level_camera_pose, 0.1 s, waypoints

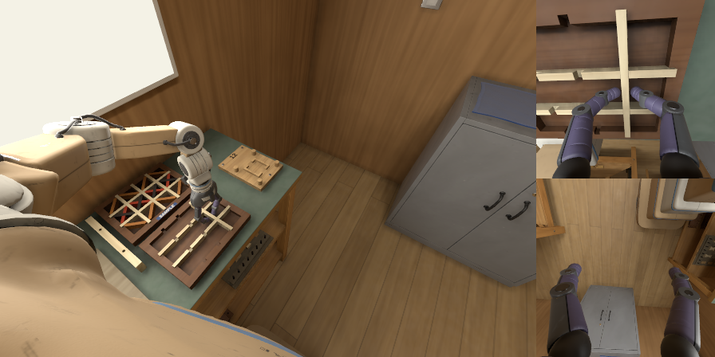R 450 348 -62, 0 100 0, -85 0 52, 126, tips 0 -74 146, 0 74 147. L -189 666 422, -2 100 -3, 56 4 83, 14, tips 0 16 145, 0 -15 146. Base. Head 31 49. Camera 691, 0 75 66, 100 0 0
R612587235500600500415500552126t500500500i500500500 L453667355498600497556504583014t500500500i500500500 B500500500 E500500

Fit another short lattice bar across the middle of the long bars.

R612587234500600500415500552126 L453664355498600497555504584016t500501500i500499500 B500500499 E497500
